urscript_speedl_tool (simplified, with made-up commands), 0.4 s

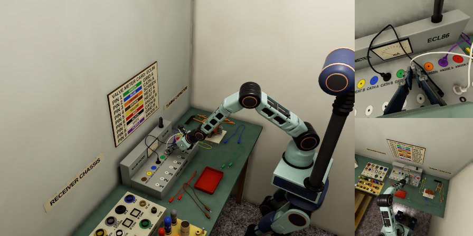R -52 1126 1327, -62 70 34, 48 -1 88, 11. Base. Camera 1226, 0 56 83, 100 0 0

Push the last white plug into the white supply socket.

speedl(in_tool([-0.012, 0.000, 0.012, 0.00, -0.02, 0.00]), a=5)
rq_move(255)
set_base([0.000, 0.000, 0.000])
